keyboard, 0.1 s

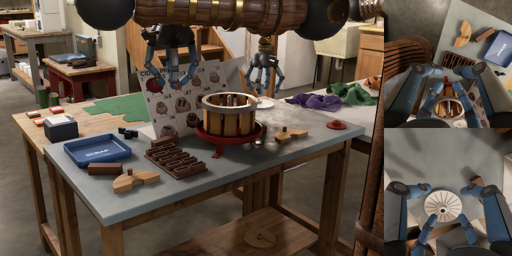R 336 495 1853, 0 100 -2, -90 1 44, 98, tips 0 -65 179, 53 0 179, 0 52 179, -53 0 179. L -62 276 1141, 0 100 0, -99 0 -16, 41, tips 0 30 179, 30 0 179, 0 -30 179, -30 0 178. Camera 605, 0 35 94, 100 1 0

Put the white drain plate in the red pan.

R> f9 w19 e2 x22 thumb 0 4 0 index -4 0 0 middle 0 -4 0 ring 4 0 0 L> x1
